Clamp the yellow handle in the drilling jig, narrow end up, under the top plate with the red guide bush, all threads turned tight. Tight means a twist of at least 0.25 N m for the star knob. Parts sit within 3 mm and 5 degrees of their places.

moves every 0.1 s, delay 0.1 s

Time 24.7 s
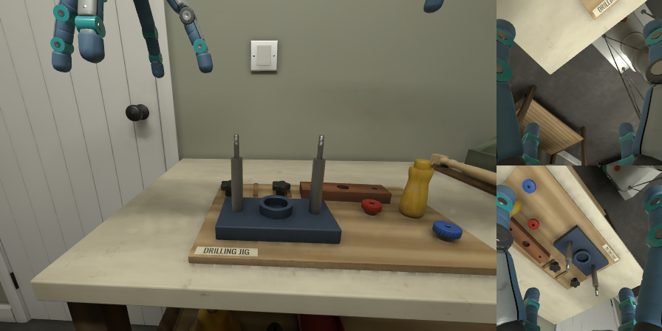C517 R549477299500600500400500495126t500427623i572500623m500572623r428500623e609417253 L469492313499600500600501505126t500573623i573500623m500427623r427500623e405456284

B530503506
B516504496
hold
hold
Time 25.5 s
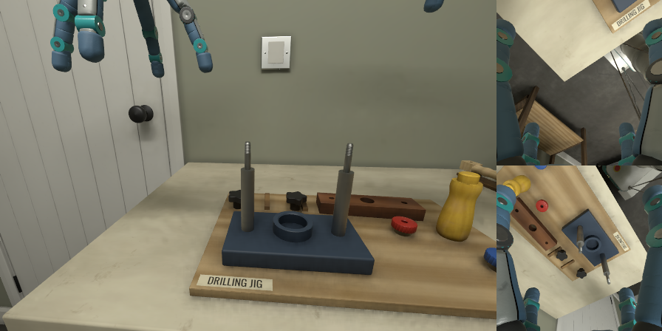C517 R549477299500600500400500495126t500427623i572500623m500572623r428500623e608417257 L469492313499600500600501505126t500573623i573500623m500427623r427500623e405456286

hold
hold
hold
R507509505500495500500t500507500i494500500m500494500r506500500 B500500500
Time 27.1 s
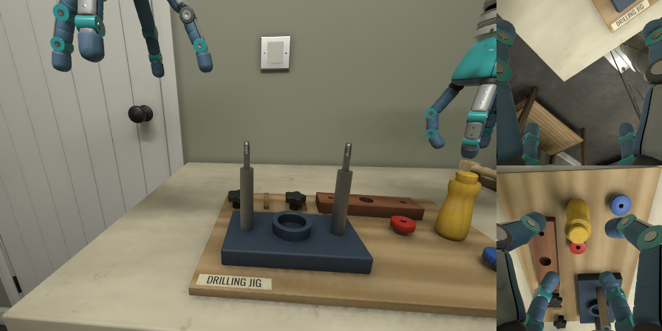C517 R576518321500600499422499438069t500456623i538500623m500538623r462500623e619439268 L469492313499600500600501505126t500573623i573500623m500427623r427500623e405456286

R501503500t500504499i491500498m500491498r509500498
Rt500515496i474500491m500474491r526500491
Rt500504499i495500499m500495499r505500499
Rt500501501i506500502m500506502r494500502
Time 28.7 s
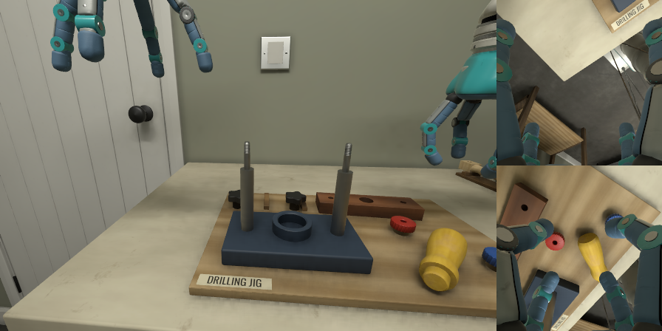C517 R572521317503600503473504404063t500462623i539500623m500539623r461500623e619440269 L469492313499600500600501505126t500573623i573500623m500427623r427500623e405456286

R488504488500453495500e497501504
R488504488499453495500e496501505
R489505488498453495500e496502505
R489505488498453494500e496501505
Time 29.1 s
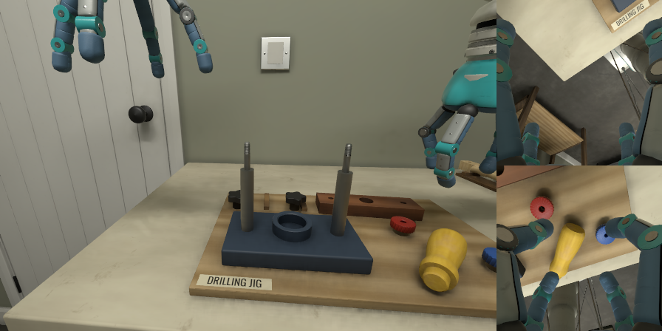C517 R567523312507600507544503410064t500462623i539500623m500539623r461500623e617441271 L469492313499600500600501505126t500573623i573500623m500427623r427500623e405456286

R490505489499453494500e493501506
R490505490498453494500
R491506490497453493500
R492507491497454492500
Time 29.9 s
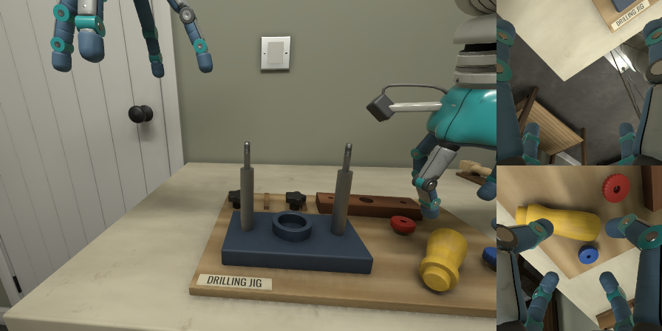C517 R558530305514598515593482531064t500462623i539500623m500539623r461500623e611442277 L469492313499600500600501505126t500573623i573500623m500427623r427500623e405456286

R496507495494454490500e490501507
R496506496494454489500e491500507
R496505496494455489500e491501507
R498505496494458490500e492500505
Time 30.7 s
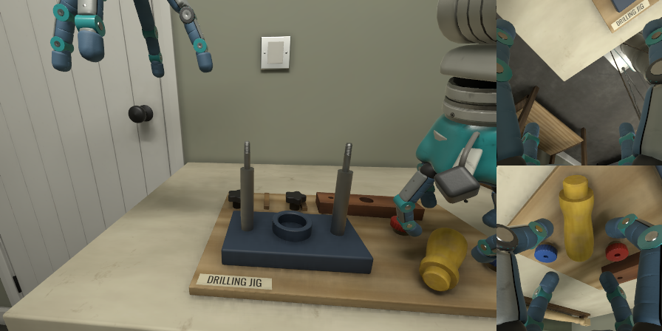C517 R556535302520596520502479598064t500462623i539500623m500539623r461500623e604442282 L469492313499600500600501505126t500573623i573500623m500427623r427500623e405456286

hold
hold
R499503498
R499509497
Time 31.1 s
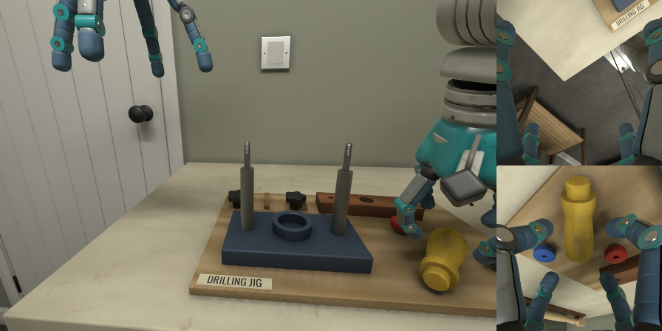C517 R556535302520596520501479598064t500462623i539500623m500539623r461500623e604442282 L469492313499600500600501505126t500573623i573500623m500427623r427500623e405456286

R499513498
R499515498
R500515498
R500513499
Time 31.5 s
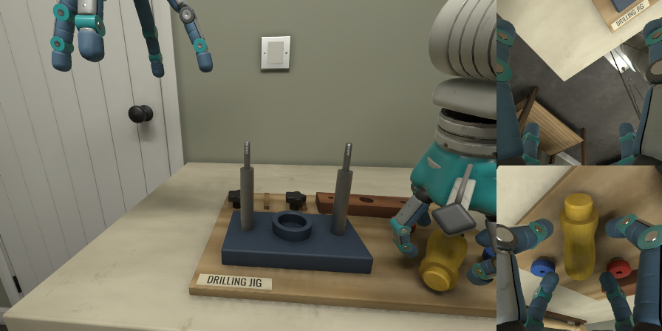C517 R555542302520596520501479598064t500462623i539500623m500539623r461500623e602446285 L469492313499600500600501505126t500573623i573500623m500427623r427500623e405456286

R500510499
R500507499
R500503499
hold
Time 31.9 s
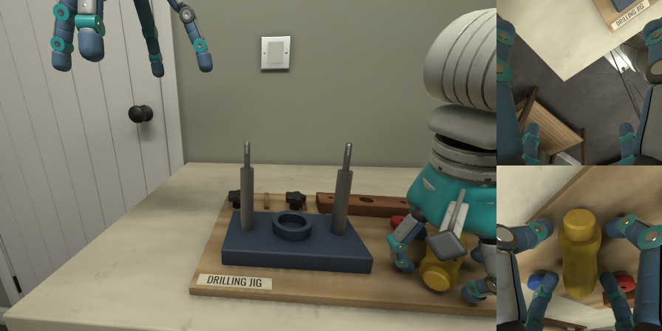C517 R555546301520596520501479598064t500462623i539500623m500539623r461500623e601449287 L469492313499600500600501505126t500573623i573500623m500427623r427500623e405456286

hold
Rt500505500i495500500m500495500r505500500
hold
Rt500505500i495500500m500495500r505500500
Rt500505500i495500500m500495500r505500500
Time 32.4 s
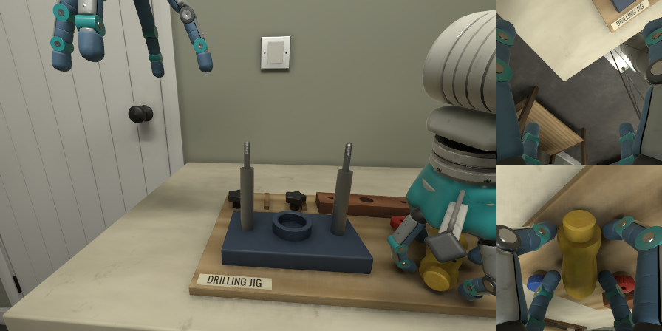C517 R555546301520596520501479598056t500466623i535500623m500535623r465500623e601450287 L469492313499600500600501505126t500573623i573500623m500427623r427500623e405456286

Rt500505500i494500500m500494500r506500500
Rt500505500
Rt500505500i494500500m500499500r501500500
Rt500501499i498500499m500497499r503500499
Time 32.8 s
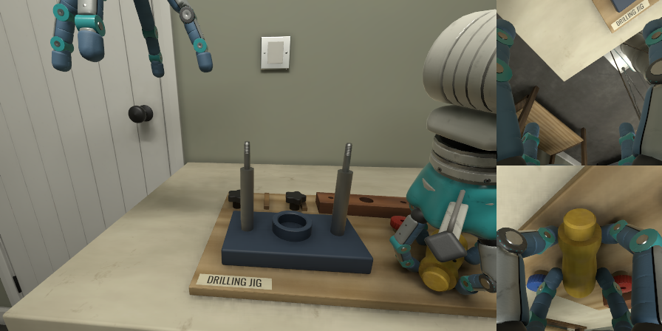C517 R555546301520596520501479598047t500471624i530500624m500532624r469500624e601450287 L469492313499600500600501505126t500573623i573500623m500427623r427500623e405456286

Rt500509497i486500495m500484495r515500495
Rt500517492i474500488m500472488r527500488
Rt500523490i468500484m500466483r533500483
Rt500520490i472500485r533500483
Rt500518491i473500486m500467483
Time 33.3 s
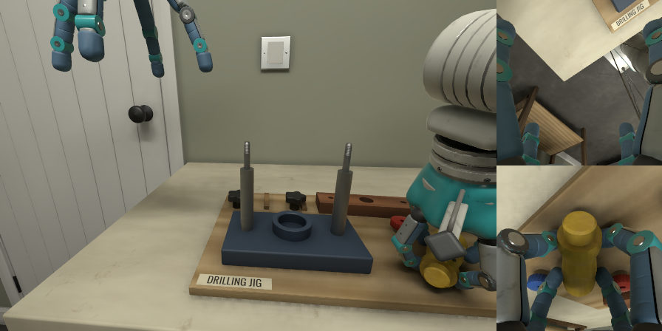C517 R555546302521596520501479598041t500475622i525500622m500529623r471500623e601450287 L469492313499600500600501505126t500573623i573500623m500427623r427500623e405456286

hold
Rm499468484r532501484
Ri474501486m499468483r532501484
hold
R500498499t500517492i474501486m499468483r533501483
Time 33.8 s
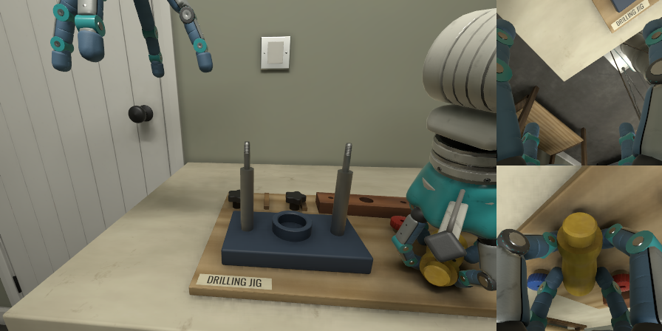C517 R555546302521596521501479598040t500476621i525500622m500529623r471500623e601450287 L469492313499600500600501505126t500573623i573500623m500427623r427500623e405456286

R500494499i474501486m499468483r532501483
R500488499i474501486m498468483r532501483
R500481499i474502487m498468483r532502484
R500477498i475502487m498468483r532502483e502485492
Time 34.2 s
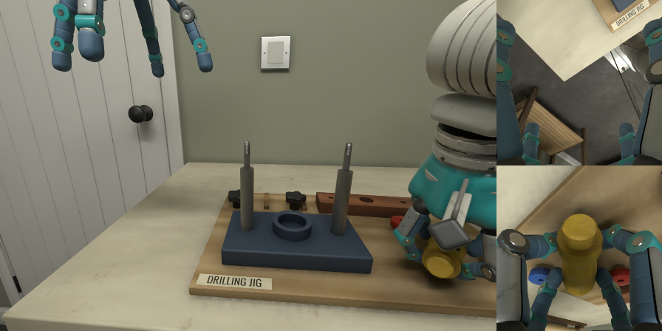C517 R555543302520596520501479598040t500476621i524500621m500529623r471500623e602448286 L469492313499600500600501505126t500573623i573500623m500427623r427500623e405456286

R500477499i475502487m498468483r532502483e503484491
R500483499i475502487m498468483r532502483e503489493
R500492499i475502487m497468483r532502483
R500497499i475502487m497468483r532502483
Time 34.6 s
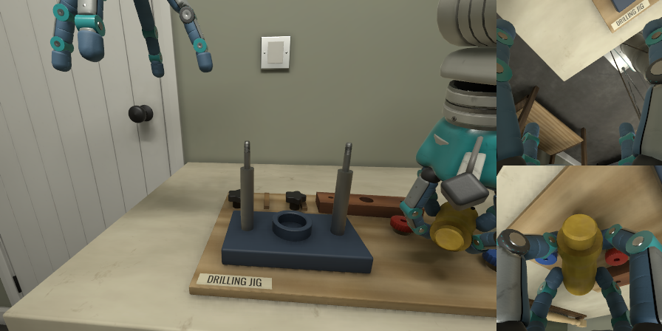C517 R555535302520596520501479598040t500476621i524500621m500529623r471500623e603442282 L469492313499600500600501505126t500573623i573500623m500427623r427500623e405456286

Ri475503487m497468483r532503483
Ri475503488m497468483r532503484
R495498498501502501500i475503488m497468483r532503484
R487497496502506501500i475503488m497468483r532503484
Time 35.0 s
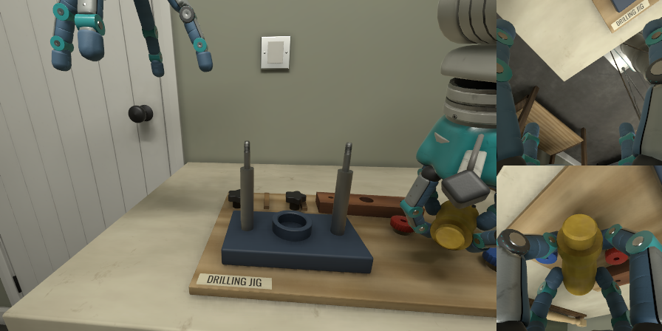C517 R555535301520596520502479598040t500476621i524500621m500529623r471500623e603442282 L469492313499600500600501505126t500573623i573500623m500427623r427500623e405456286

R478495494503512502500i475503488m497468483r532503484
R470492493504519504500i475503488m496468483r532503483
R468491494507524507500i475503488m496467483r532503483
R470491496511526508500t500516493i476503488m496467483r532503483
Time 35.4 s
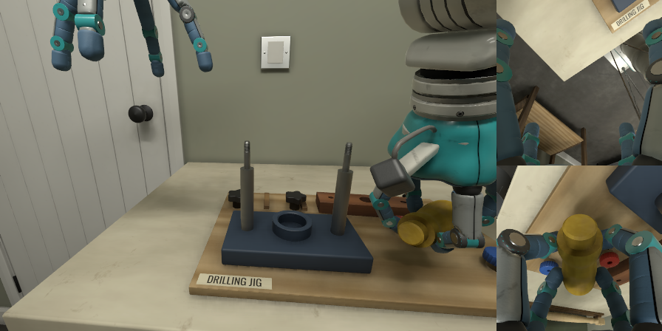C517 R545533299520596521524475594040t500476621i524500622m500529623r471500623e595441286 L469492313499600500600501505126t500573623i573500623m500427623r427500623e405456286

R474491497514526508500i476504488m496467482r532503483
R477491499515525509500i476504488m496467482r532504483e476494504
R480491500516524511500i476504488m496467482r532504483
R482492501516524512500i476504488m496467482r532504483
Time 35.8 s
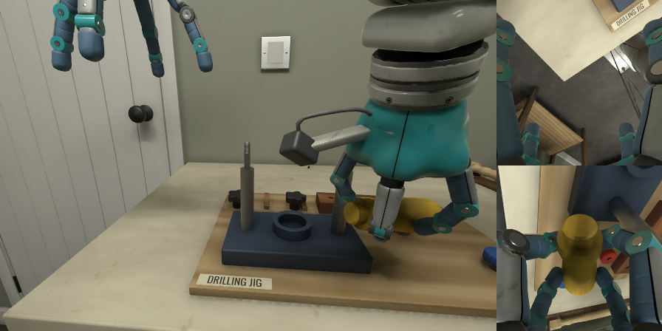C517 R533530299518593532561464570040t500476621i524500622m500529623r471500623e585440289 L469492313499600500600501505126t500573623i573500623m500427623r427500623e405456286

R484492502516524514500t499515493i476504488m496467482r532504483
R485492503516523515500i476504488m496467482r532504483
R486493503516522515500i477504488m496467482r532504483
R488494503516522516500i477504489m495467482r532504483
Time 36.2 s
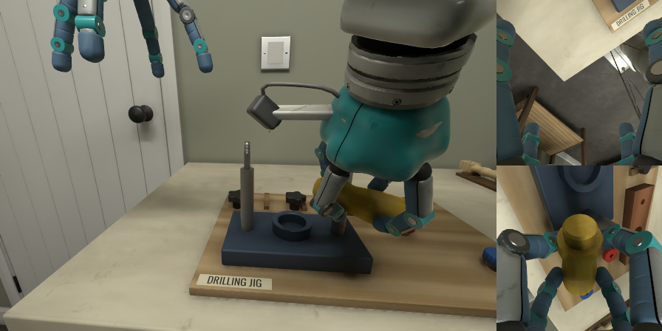C517 R526527301514587548588467535040t500476621i524500622m500529623r471500623e578440290 L469492313499600500600501505126t500573623i573500623m500427623r427500623e405456286

R489494504516521518500i477504489m495467482r532504483
R489494504516520519500t499515494i477504489m495467482r533504483
R490494505516519519500t499515494i477505489m495467482r533504483
R491495506515518520500t499515494i477505489m495467482r533504483
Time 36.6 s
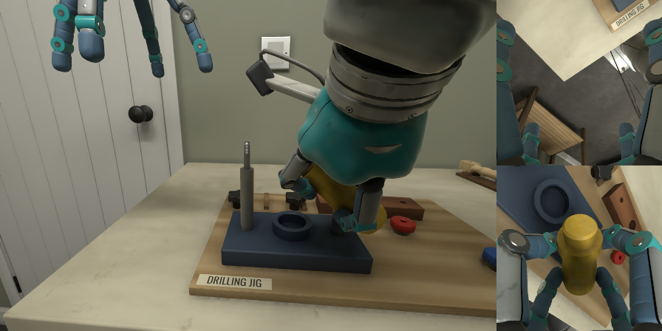C517 R521524304509577564599489499040t500476622i524500622m500529623r471500623e572443292 L469492313499600500600501505126t500573623i573500623m500427623r427500623e405456286

R491495506515516522500t499515494i477505490m495467482r533504483
R492496507515515523500i478505490m495467482r533505483
R493497508515514523500i478505490m495467482r533505483e491518505
R493498509515513524500t499514493i478505489m495467481r533505482e490516504
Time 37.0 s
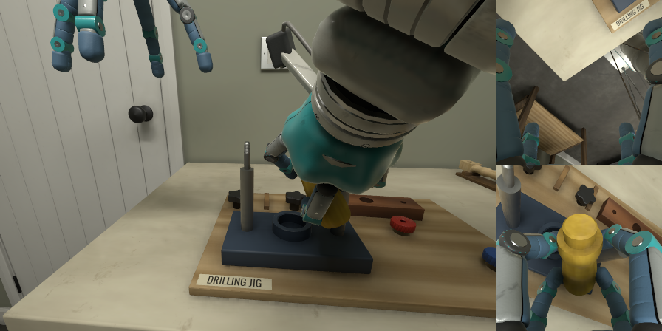C517 R517523307504563578594524476040t500476622i525500622m500529623r471500623e569449295 L469492313499600500600501505126t500573623i573500623m500427623r427500623e405456286

R494499509515511524500t499514493i478505489m495467481r533505482e487509502
R496500510514509522500t499514494i478505490m495467482r533505483e484502500
R496502510512506517500t499514494i478505490m494467482r533505483e482499499
R497505510511502510500t499514494i479506490m494467482r533505483e479498498
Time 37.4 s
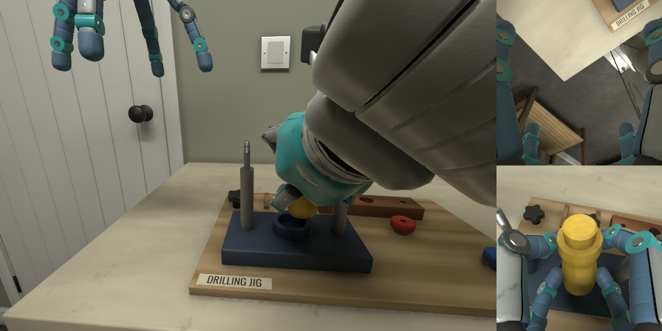C517 R515523312499546589575559471040t500476622i524500622m500529623r471500623e564453296 L469492313499600500600501505126t500573623i573500623m500427623r427500623e405456286

R499504508508499504500t499514494i479506490m494467481r533505482e485498498
Rt499513494i479506490m494467481r533505482e494499499
Rt499513494i479506490m494467481r533505482
Rt499513494i479506490m494467481r533505482
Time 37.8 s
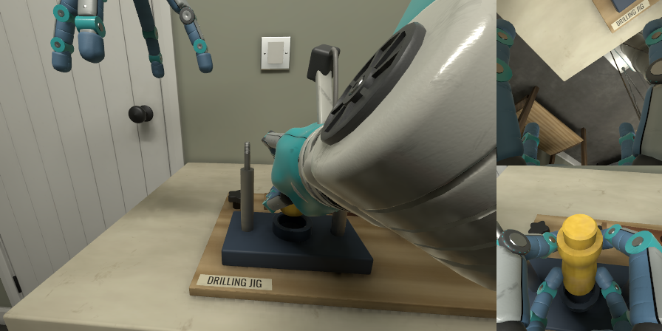C517 R514525315496537593571566476040t500476622i524500622m500529623r471500623e558453295 L469492313499600500600501505126t500573623i573500623m500427623r427500623e405456286

R500499499t499513494i479506490m494467481r533505482
Rt499513494i479506490m494467481r533506482
Rt499513494i480506490m494467481r533506482
Rt499513494i480506491m494467481r533506482
R500499499t499513494i480507491m493467481r533506482
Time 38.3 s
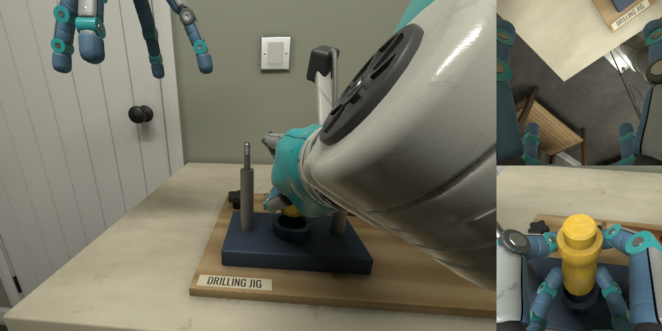C517 R514525315496538593571566476040t500476622i524500622m500529623r471500623e558453295 L469492313499600500600501505126t500573623i573500623m500427623r427500623e405456286

Rt499513495i480507491m493467481r533506482
Rt499513495i480507491m493467481r533506482
Rt499512495i480507491m493467481r533506482
R500499499t499513494i481507491m493467481r533506482
R500504499499500500500t499513495i481507492m493467481r533506482e498501500
R500510499498500500500t499512495i481507492m493467481r533506482e495502500
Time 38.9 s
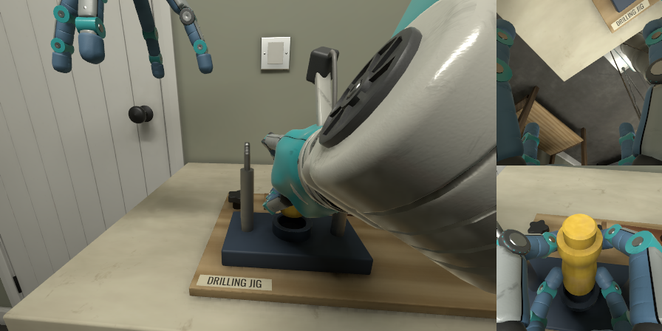C517 R514525315496538592571566476040t500476622i524500622m500529623r471500623e558453295 L469492313499600500600501505126t500573623i573500623m500427623r427500623e405456286

R500510499t499512495i481507492m493467481r533506482e491502499
R500509499t499512495i481507492m493467481r533506482e490502499
R500508499t499512495i481507492m493467481r533507482e493504500
R500507499t499512495i481508492m493467481r533507482e496506501
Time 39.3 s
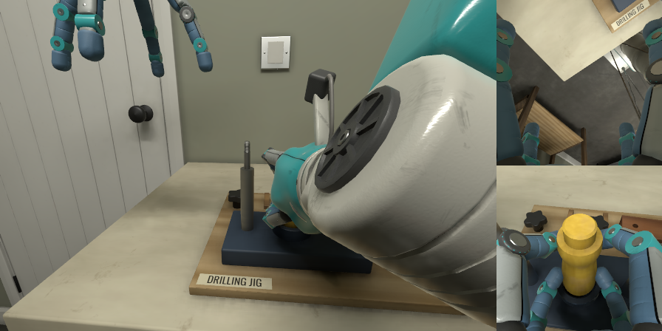C517 R514530315496540592571565475040t500476622i525500622m500529623r471500623e554454295 L469492313499600500600501505126t500573623i573500623m500427623r427500623e405456286

R500504499t499512495i482508492m492467481r533507482e498505501
Rt499512495i482508492m492467481r533507482e500502501
R500499499t499512495i482508492m492467481r533507482
Rt499512495i482508492m492467481r533507482
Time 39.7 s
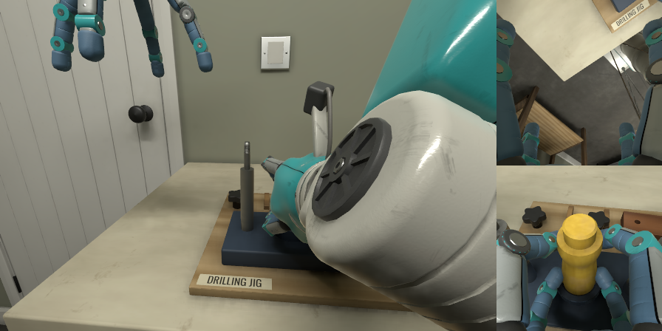C517 R514532315496540592571565475040t500476622i525500622m500529623r471500623e553456295 L469492313499600500600501505126t500573623i573500623m500427623r427500623e405456286

Rt499509497i486503495m497473487r526502488
Rt500503499i495502499m498490497r509502497
Rt500499500i501500500m500501500r499500500
Rt500498500i502500500m500502500r498500500
Rt500497500i503500500m500504500r496500500
Rt500496500i503500500m500504500r496500500
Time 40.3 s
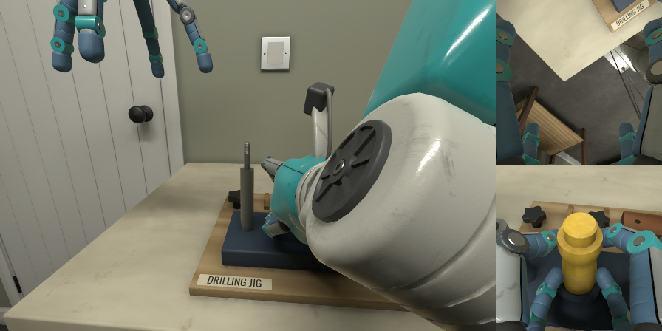C517 R514532315496540592571565475044t500474622i527500623m500531623r469500623e553456295 L469492313499600500600501505126t500573623i573500623m500427623r427500623e405456286

Rt500486500i514500500m500512500r488500500
Rm500510500
Ri510500500m500506500r494500500
Rt500497500i504500500m500501500r499500500
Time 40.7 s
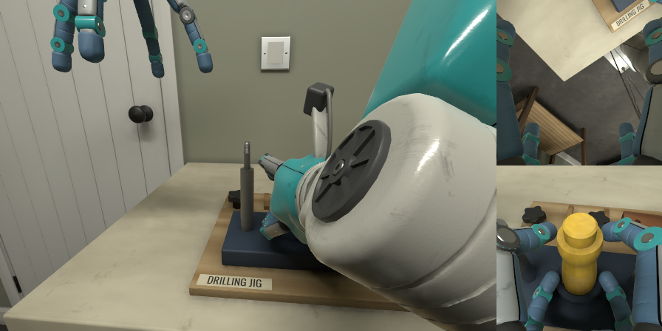C517 R514532315496540592571565475064t500463623i537500623m500540623r460500623e553456295 L469492313499600500600501505126t500573623i573500623m500427623r427500623e405456286

R500498499
R500495498499500500500
R500490496497500500500
R501484494494500500500
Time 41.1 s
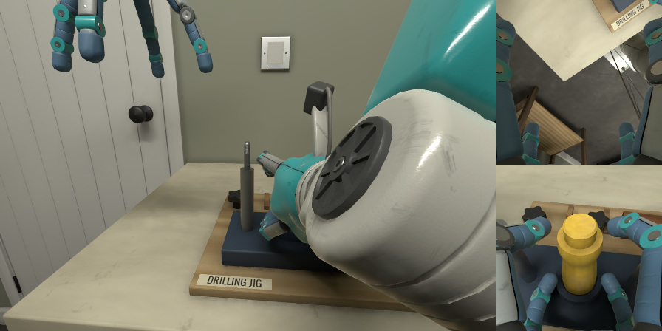C517 R514532315496540591571565474068t500460623i540500623m500541623r459500623e554455295 L469492313499600500600501505126t500573623i573500623m500427623r427500623e405456286

R502479491491500500500
R505472488485500498500e525463489
R509469487479498495500e536455483
R511474490478494491500
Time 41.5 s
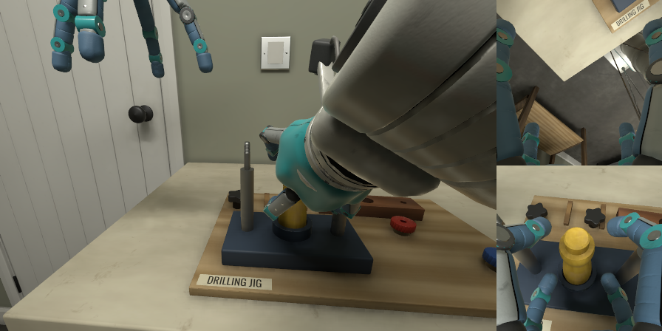C517 R515523311497553585572560465068t500460623i540500623m500541623r459500623e561444292 L469492313499600500600501505126t500573623i573500623m500427623r427500623e405456286

R513482495479490488500
R514487501479487487500
R515491505480485487500
R517495508481483488500
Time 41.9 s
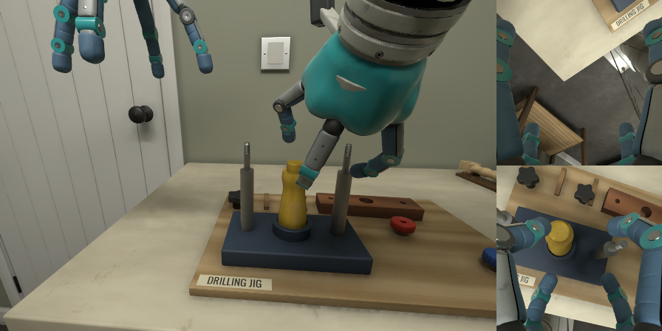C517 R521515309497578563586534461068t500460623i540500623m500541623r459500623e579430284 L469492313499600500600501505126t500573623i573500623m500427623r427500623e405456286

R518498511482482488500
R519501514483480489500
R519503517483479491500t500495500i505500500m500504500r496500500
R521506519483479492500t500492500i508500500m500508500r492500500
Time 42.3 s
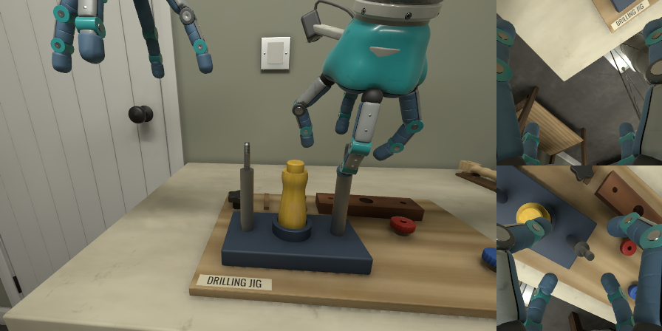C517 R528515314498592539598510480068t500460623i540500623m500541623r459500623e591429281 L469492313499600500600501505126t500573623i573500623m500427623r427500623e405456286

R522509521484478493500
R523512524485476494500i505500500e509521508
R524514526486476496500t500498501e505523510
R525518528487476497500
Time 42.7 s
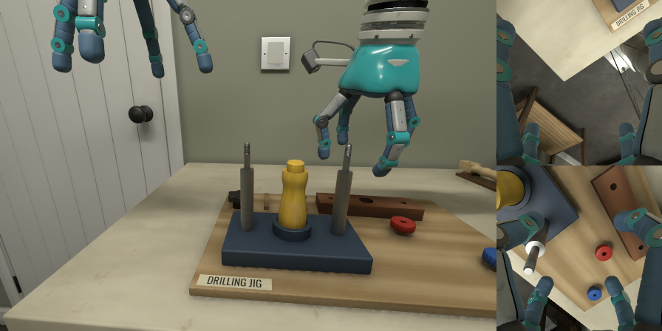C517 R538519323499599515599499512082t500452623i547500623m500548623r452500623e597437283 L469492313499600500600501505126t500573623i573500623m500427623r427500623e405456286

R525522528490476498500
R525526526494477499500
R523527522498480500500
R518524514500485500500
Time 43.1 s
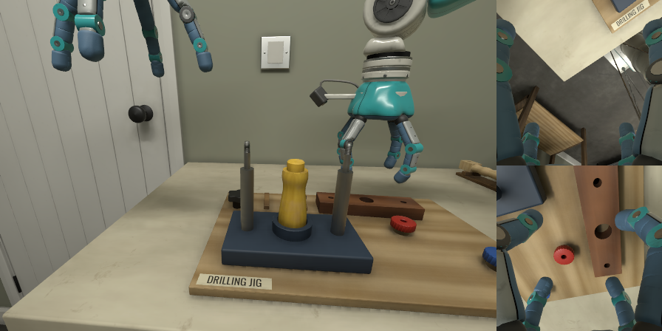C517 R549530335500600500589500546084t500451624i548500623m500548623r451500623e598450288 L469492313499600500600501505126t500573623i573500623m500427623r427500623e405456286

R512518507501490500500
R506509502
hold
hold
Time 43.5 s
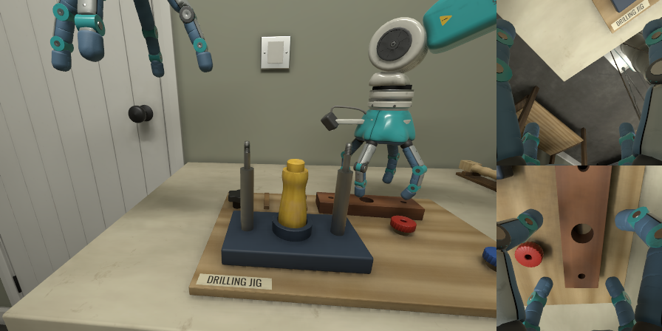C517 R555538339500600500581500559084t500451624i548500623m500548623r451500623e600456289 L469492313499600500600501505126t500573623i573500623m500427623r427500623e405456286

hold
R501509501t500504499i496500500m500496500r505500500
R502520502t500505499i495500500m500495500
R501523501t500505500i495500500m500495500r505500500
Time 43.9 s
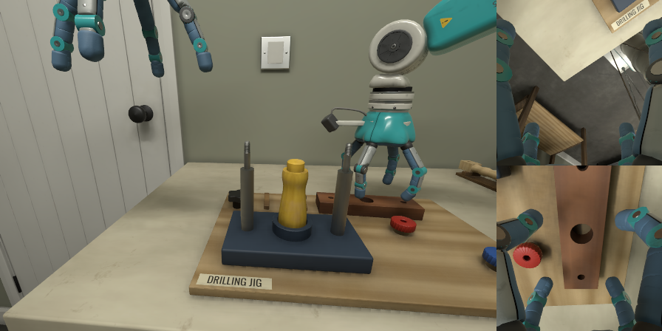C517 R556540340500600500581500559083t500452623i548500623m500548623r452500623e600457290 L469492313499600500600501505126t500573623i573500623m500427623r427500623e405456286

R500519500t500505500i495500500m500495500r505500500
R500510499t500502500i499500500m500499500r501500500
Rt500509499i487500498m500486498r513500498
Rt500503500i497500500m500497500r503500500
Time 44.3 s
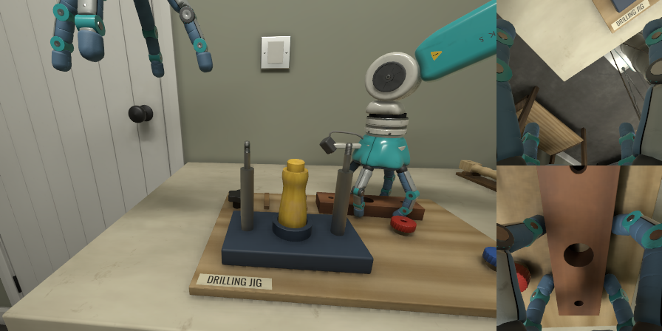C517 R556549340500600500581500559071t500458623i543500623m500543623r457500623e599462291 L469492313499600500600501505126t500573623i573500623m500427623r427500623e405456286

Rt500508499i488500498m500488498r512500498
Rt500520494i472500491m500472491r528500491
Rt500532487i457500479m500457479r543500479
Rt500533486i456500477m500455477r545500477
hold
Rm500457477
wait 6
R498483498e498488498 L486496494e485491492
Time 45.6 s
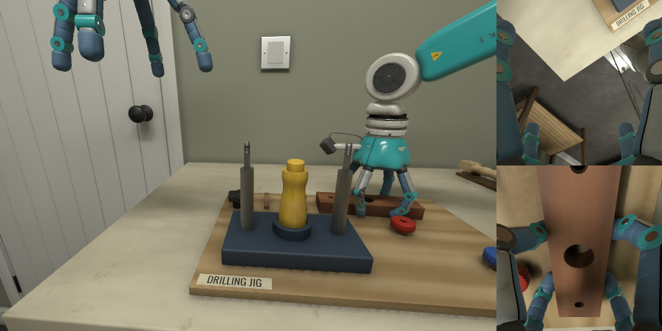C517 R556549340500600500581500559061t500463622i537500622m500537622r463500622e599462291 L469492313499600500600501505126t500573623i573500623m500427623r427500623e405456286

R494468498 L471493490e472486484
R483459496 L460490486
R473459494500499500500 L458490486
R465462493 L463491489
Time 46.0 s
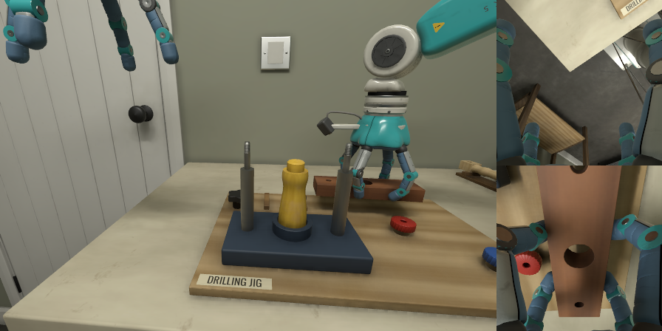C517 R552538340500600500581500559061t500463622i537500622m500537622r463500622e598456290 L458490310500600500600500505126t500573623i573500623m500427623r427500623e394452281

R460466491500499500500 L471493491
R460467486500498500500 L484496493
R463467481500498500500 L495497497
R467468475500498500500 L500498499
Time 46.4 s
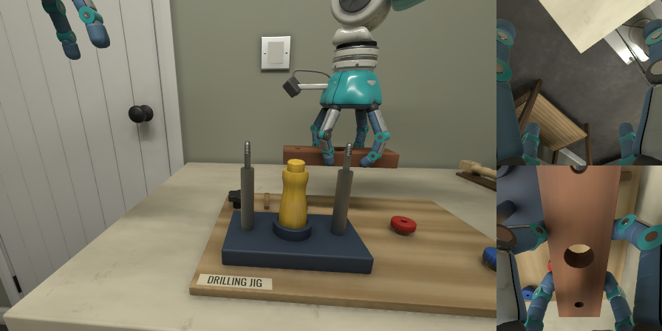C517 R536523336500600500579500561061t500463622i537500622m500537622r463500622e589448291 L445487306500600500600500505126t500573623i573500623m500427623r427500623e384452274

R470468470e487477493
R473468466500498500500e489476491
R477472466e491480492
R484490474e493490496
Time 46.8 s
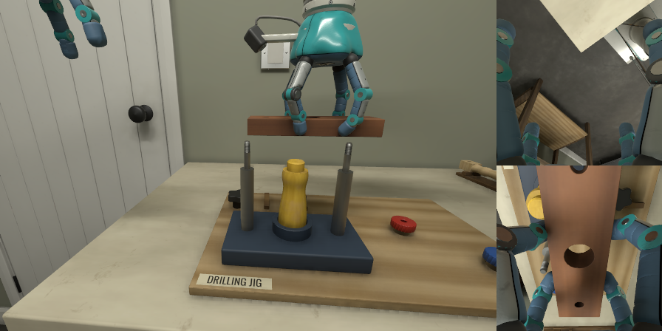C517 R522509324500600500578500563061t500463622i537500622m500537622r463500622e583438288 L445487306499600500600501505126t500573623i573500623m500427623r427500623e384452274

R490507484
R496509492
R499502497
R500499499500499500500
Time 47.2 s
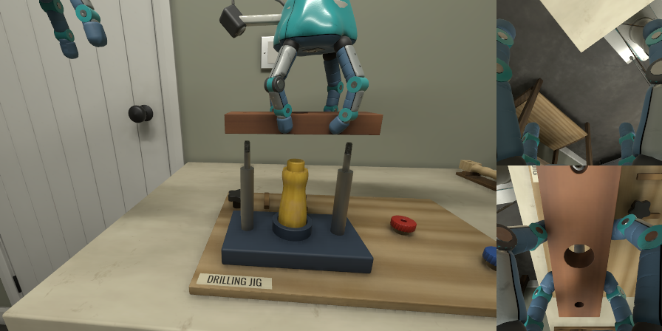C517 R517508316500600500577500563061t500463622i537500622m500537622r463500622e581436287 L445487306499600500600501505126t500573623i573500623m500427623r427500623e384452274

hold
hold
hold
hold
L500498498
